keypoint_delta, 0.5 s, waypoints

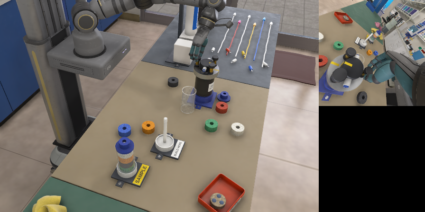R 161 628 1012, 0 100 0, -65 0 -76, 20, tips 12 23 105, 19 56 105, 3 55 105. Base. Camera 830, 1 66 75, 100 -1 0

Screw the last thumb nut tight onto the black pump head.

R501500501475500521523501478t501494500i499505500m500507500 B500500500
